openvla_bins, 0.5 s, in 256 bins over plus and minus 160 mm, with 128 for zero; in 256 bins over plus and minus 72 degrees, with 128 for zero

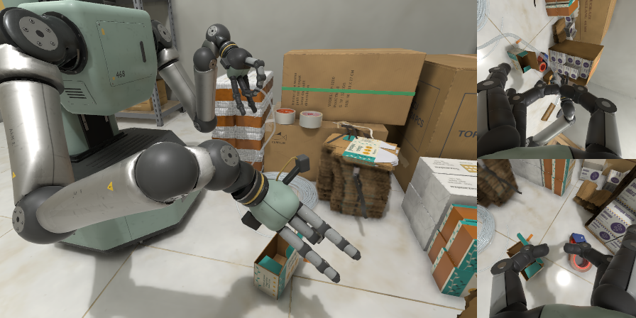R 139 130 455, 74 52 42, 27 34 -90, 21, tips 0 -20 129, 23 102 129, 0 18 130, -23 102 129. L 58 -192 667, 52 79 -32, 37 -54 -76, 0, tips 0 14 130, 23 -78 145, 0 -2 132, -23 -78 145. Camera 603, -3 -89 -46

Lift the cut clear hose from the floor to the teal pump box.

128 128 128 128 128 128 43 128 128 128 128 128 128 128 128 128 128 128 128 128 128 128 128 128 128 0 128 128 128 128 126 127 128 128 128 128 127 127
